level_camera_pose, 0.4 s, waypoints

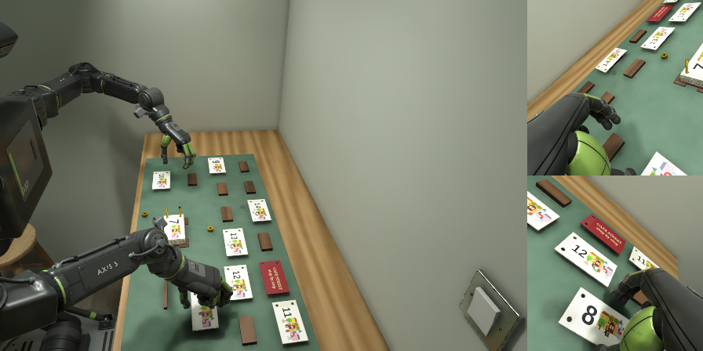R -95 715 581, 0 100 0, 98 0 19, 60, tips 15 9 124, 23 84 126, 6 84 125, -10 40 66, -21 39 60. L -256 663 1102, -6 98 -20, -96 0 27, 60, tips 15 -9 124, 23 -84 125, 6 -85 126, -10 -40 66, -22 -40 59. Base. Camera 1587, 3 53 84, 100 -6 0
R476679395500600500598500519060t500500500i500500500m500500500r500500500l500500500 L436666525494598480404500527060t500500500i500500500m500500500r500500500l500500500 B500500500

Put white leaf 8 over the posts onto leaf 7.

R476682395500600500598500519061r500500499 L436666525494598480404500527061t500500501
